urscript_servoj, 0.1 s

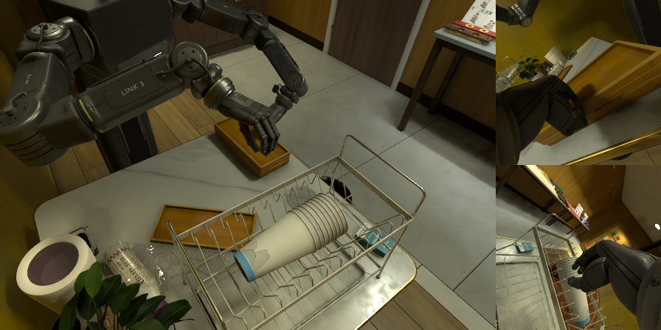R joints 86 47 -75 107 42 -72 46, 621 -172 1097, 37 -15 -92, 91 24 33, 14, tips 13 26 104, 18 52 106, 3 52 105, -11 53 102, -23 55 91. L joints 47 52 -71 84 122 -68 -95, 428 185 795, -9 -26 -96, 26 93 -27, 0, tips 14 -28 91, 16 -44 92, 6 -38 52, -9 -36 47, -18 -35 43. Torso joints 716. Base. Camera 837 -573 1509, -37 59 -71, 85 53 0
servoj([1.5077, 0.8170, -1.3111, 1.8757, 0.7297, -1.2499, 0.8049]) # right
rq_move(211) # right
set_thumb([0.013, 0.026, 0.104]) # right
set_index([0.018, 0.052, 0.106]) # right
set_middle([0.003, 0.052, 0.105]) # right
set_ring([-0.011, 0.053, 0.102]) # right
set_little([-0.023, 0.055, 0.091]) # right
servoj([0.8269, 0.9088, -1.2376, 1.4658, 2.1351, -1.1831, -1.6598]) # left
rq_move(253) # left
set_thumb([0.014, -0.028, 0.091]) # left
set_index([0.016, -0.044, 0.092]) # left
set_middle([0.006, -0.038, 0.052]) # left
set_ring([-0.009, -0.036, 0.047]) # left
set_little([-0.018, -0.035, 0.043]) # left
set_torso([0.716])
set_base([0.000, 0.000, 0.0000])

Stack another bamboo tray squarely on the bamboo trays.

rq_move(212) # right
set_index([0.018, 0.052, 0.105]) # right
set_ring([-0.011, 0.054, 0.102]) # right
set_little([-0.024, 0.054, 0.092]) # right
servoj([0.8311, 0.9136, -1.2345, 1.4752, 2.1372, -1.1859, -1.6516]) # left
rq_move(246) # left
set_thumb([0.014, -0.026, 0.091]) # left
set_index([0.016, -0.046, 0.092]) # left
set_ring([-0.009, -0.035, 0.048]) # left
set_little([-0.018, -0.035, 0.042]) # left
set_base([0.000, 0.000, 0.0003])
